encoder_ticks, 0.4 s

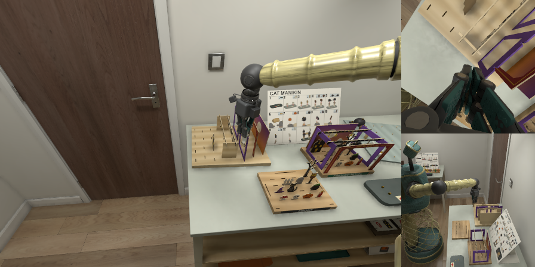R joints 134 48 43 110 -67 -71 25, 694 -288 221, 0 0 -100, 35 -94 0, 2. Torso joints 611. Base. Camera 135 -15 673, 78 -13 -61, -16 -99 0
3575,2599,2534,3301,1289,1239,2335,2,611,0,0,2048

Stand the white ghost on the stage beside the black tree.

3612,2744,2505,3360,1214,1184,1959,0,611,0,0,2048
